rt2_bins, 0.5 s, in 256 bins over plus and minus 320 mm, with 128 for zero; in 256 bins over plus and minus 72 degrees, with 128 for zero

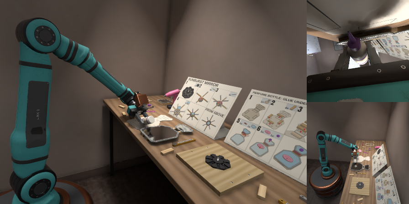R 587 -68 45, 0 -90 -44, 100 1 -1, 39. Base. Camera 68 -783 408, 60 76 -27, 79 -61 6

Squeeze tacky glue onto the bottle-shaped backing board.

0 141 117 123 128 128 128 188 128 128 128
